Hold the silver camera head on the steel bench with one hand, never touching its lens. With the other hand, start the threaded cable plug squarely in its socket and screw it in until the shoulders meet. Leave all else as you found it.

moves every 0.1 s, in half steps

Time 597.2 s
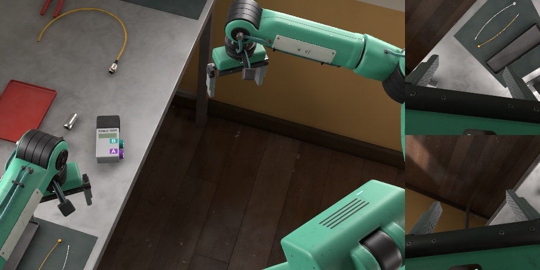C555 R531781482501600500405501468111e621739459 L437791404500600499405500467110e408749317

R504498498 L503498500
R504502498 L503502500
R503514500e496518499 L504514498e499516504
R503530500e496534499 L502528497e499532504
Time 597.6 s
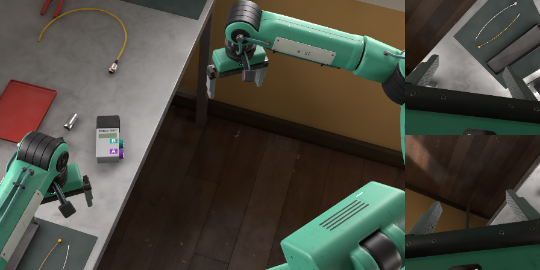C555 R531783482501600500405501468111e621740459 L437793404500600499405500467110e408750317

R501544498e497546500 L501542498e499542504
R501548498e497548500 L503548500e499542504
R504548498e497548500 L504546498e500542503
R504544498e497548500 L503542500e500544503
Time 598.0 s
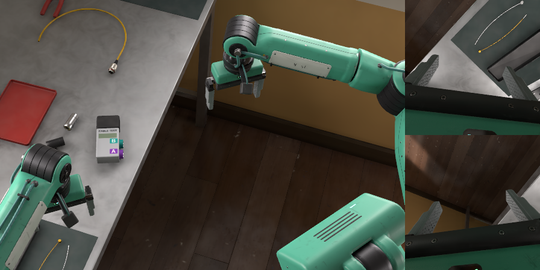C555 R531794482501600500405501468111e621750459 L437804404500600499405500467110e408759317

R503542500e497546500 L503542500e499544504
R503538500e496542499 L503540500e499542504
R503540500e496544499 L501540498e499542504
R502540497e496546499 L501540498e499544504
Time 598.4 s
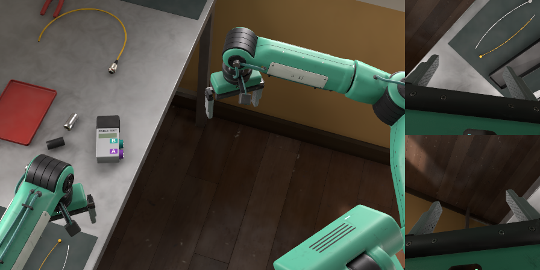C555 R531803482501600500405501468111e621759459 L437813404500600499405500467110e407768317

R502538497e496546499 L504536498e499542504
R503528500e496540499 L504528498e501538506
R503514500 L503514500e499524504
hold
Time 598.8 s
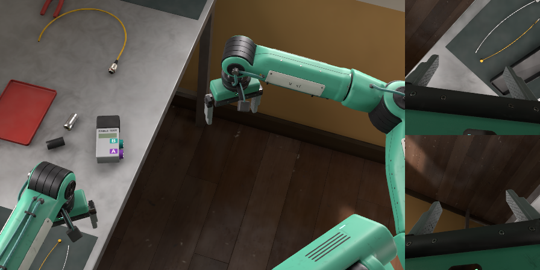C555 R531808482501600500405501468111e620767459 L437818404500600499405500467110e408776317

hold
hold
hold
L507494522501488496488
L510490548501474488476
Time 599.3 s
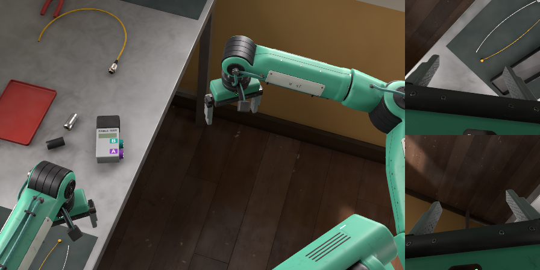C555 R531808482501600500405501468111e620767459 L437818405501600499406500466108e408776319

L515486576501462481500
L517484597503452475488
L519482613503442471500e512480581
L520480621505438469488e515484584
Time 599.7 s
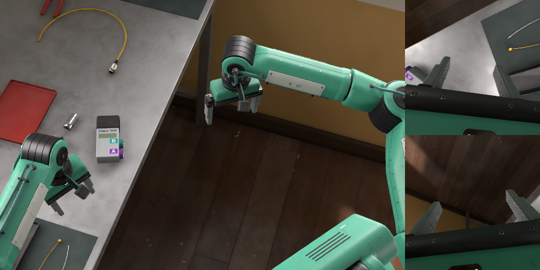C555 R531809482501600500405501468111e620767459 L441815426519598503426516435074e409772334

L520478626505436469500e518490583
L521480627505436469488e521496583
L520482629505434469500e524496580
L517484629505434469500e527498577
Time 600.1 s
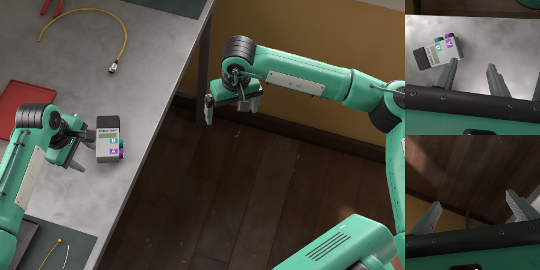C555 R531808482501600500405501468111e620767459 L444812450534593516463529412050e413770351

L516488631505434469500
L516494631505436469500
L513500631506436470500
L512504630506434470500e538514575
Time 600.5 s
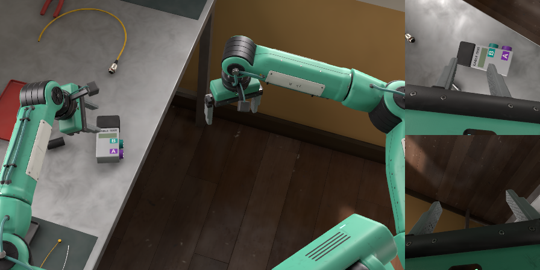C555 R531808482501600500405501468111e620767459 L447811482542582538521532408050e420772367

L513510628505434469500e544514577
L511514627505434469500e550516579
L508520628506436470500e558520582
L508522625506438470500e567524583
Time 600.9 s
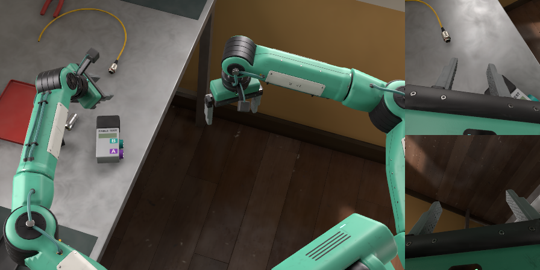C555 R531808482501600500405501468111e620767459 L449815509536573559567523430050e430775383

L507522612504442473500e573524580
L506518597503448478500e575524574
L505514577504458483500e570520564
L503512558505468486500
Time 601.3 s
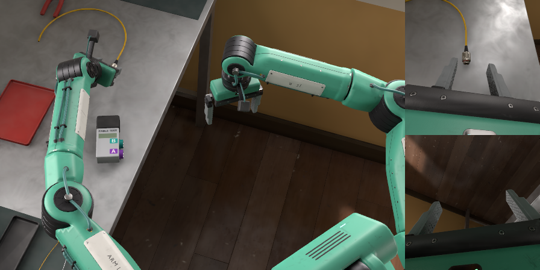C555 R531808482501600500405501468111e620766459 L450819529525567570590511457050e445779398

L501506540502476490500
L501504523502484494500
L500500510
hold
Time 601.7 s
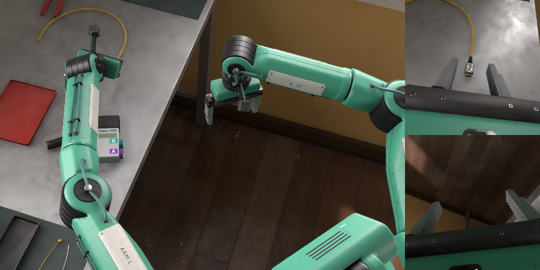C555 R531808482501600500405501468111e620767459 L451821537519564574596505471050e452781403

hold
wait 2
L503496495
L505494493
L503494492
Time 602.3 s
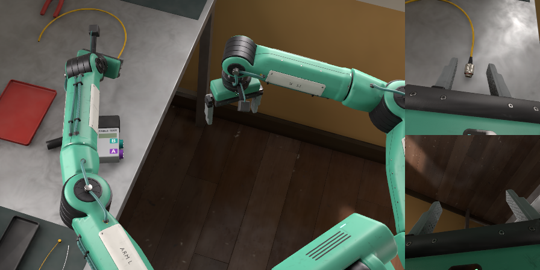C555 R531808482501600500405501468111e620767459 L451821537519564574596505471050e451781403

hold
hold
hold
L503506500501500498497
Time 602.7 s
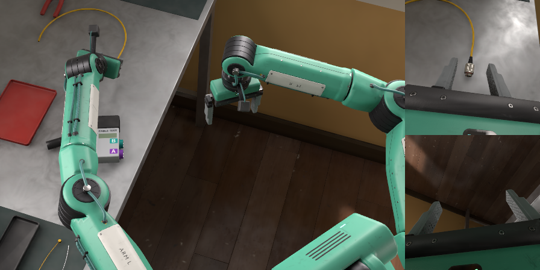C555 R531808482501600500405501468111e620767459 L451821537519564574596505471050e451780403

L502516504501500498496
L501528508502500497500
L502532511504500498500
L502536511504500498500
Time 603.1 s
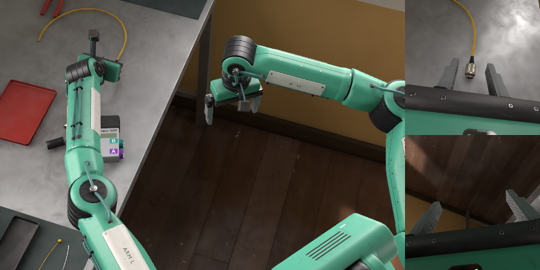C555 R531809482501600500405501468111e620767459 L451827540520562576596504471046e454786405

L503532509503500500496
L504526505
L504520501500500500500
L504512498
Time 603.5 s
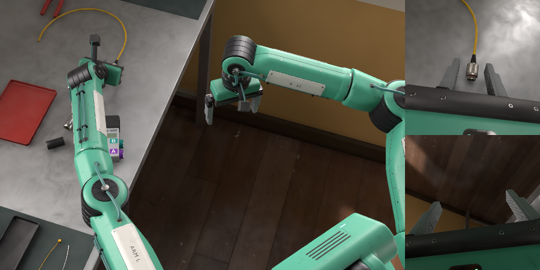C555 R531808482501600500405501468111e620767459 L451833542521562576596504471042e460791409

L502508497
hold
L505498493500500500497
L503496492500500500497
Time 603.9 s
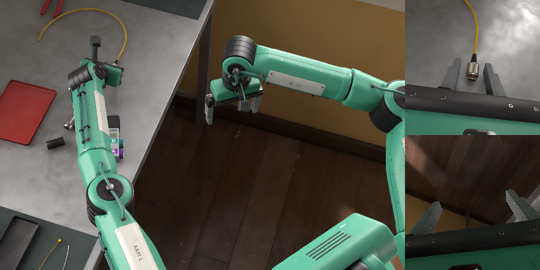C555 R531808482501600500405501468111e620767459 L451834542521562576596503471039e463792410

hold
hold
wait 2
L503498492503500500489
L504498491503498500461
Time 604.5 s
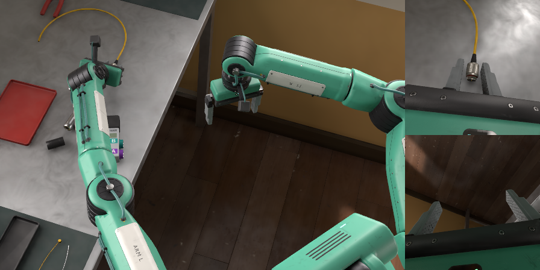C555 R531808482501600500405501468111e620767459 L451834542521561576596503471028e462792410

hold
L503496492500500500500
hold
L505496493
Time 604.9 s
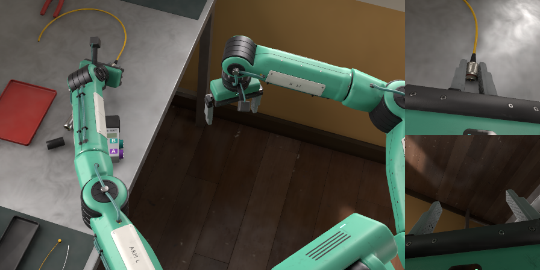C555 R531808482501600500405501468111e620767459 L451834542521561576596503472020e460792409

L505484489500502500500
L503468485
L503448475500504500500
L505434465500508500500e456458472
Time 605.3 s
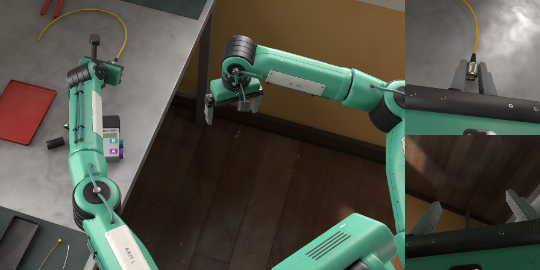C555 R531809482501600499405501468111e620767459 L451829540522561576595503470020e455788406

L506432439500518500500
L510446412498526499500
L508468394500530497500
L510486385500534497500
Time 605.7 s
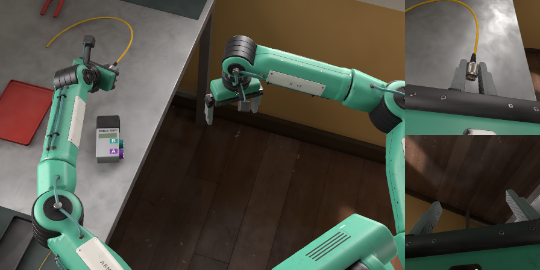C555 R531808482501600500405501468111e620767459 L452819527531561572591503458020e436780391

L511498383498536499500e430512422
L512500384498534499500e441512424
L512498384498534499500e449512426
L510500385498534499500
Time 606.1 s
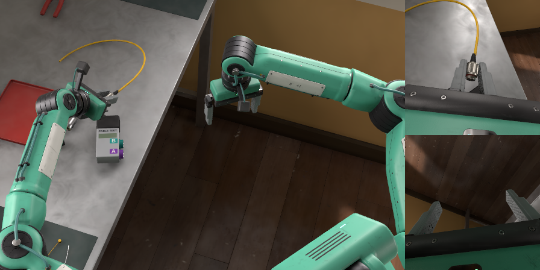C555 R531809482501600500405501468111e620767459 L454818499550562561576502436020e421782372

L509496396498532499500
L509498414498526499500
L507500434498520499500
L506500453498516499500
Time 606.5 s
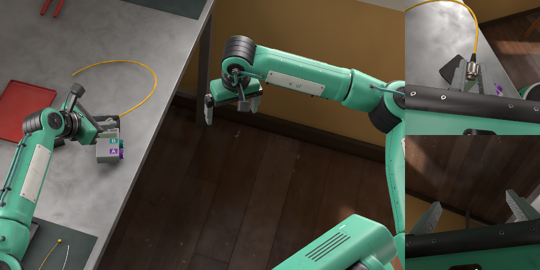C555 R531808482501600500405501468111e620767459 L455818480561562550563501423020e415785360

L504498473
hold
hold
hold
hold
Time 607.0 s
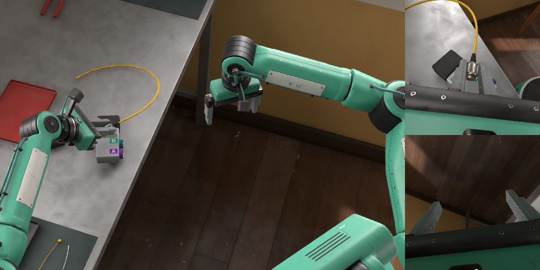C555 R531808482501600500405501468111e620767459 L456818477563562548560500420020e414785358

hold
L504498501
hold
L503498500
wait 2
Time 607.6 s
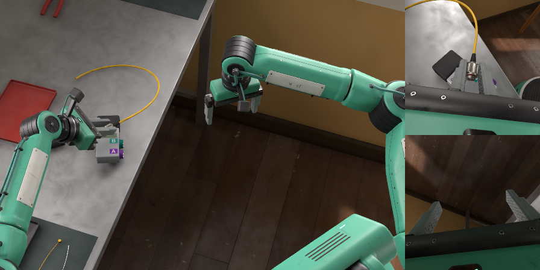C555 R531808482501600500405501468111e620767459 L456818478563562548560500420020e414785358

R484498489495510504500 L499496487500502500500
R460500477489524505488 L498496474500506500500e496496485
R435500464483536507500e443508497 L495498458500508500500
R416500456479544510488 L493498447500512500500
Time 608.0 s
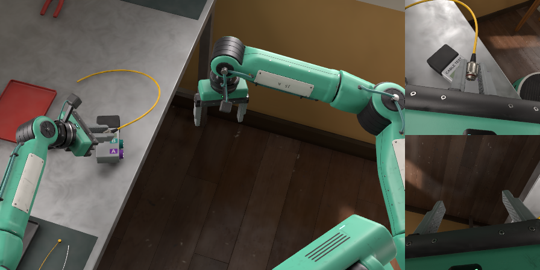C555 R520809477496599490401495487089e614768458 L455818471565562545557500418020e413784354

R405498451478552511500 L491496435501514498500
R397502448475556512488 L493500429500514500500
R395502448474556513500 L491498428500516500500
R395504448473556515488 L492500431500516500500
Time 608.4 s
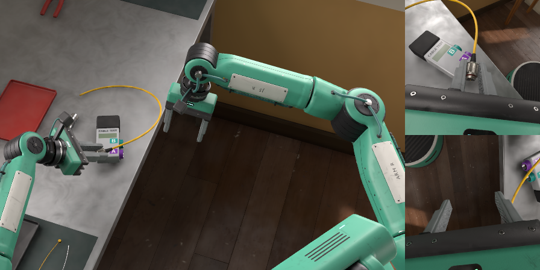C555 R498809466481595477405488530065e600771456 L452818457569561538548501412020e410786344

R393504450473558515500 L492512434500514500500
R392508452474558513488 L494528442498512499500
R394512453474558513500 L495540462498508499500
R397518455474556513500 L500544483500504500500
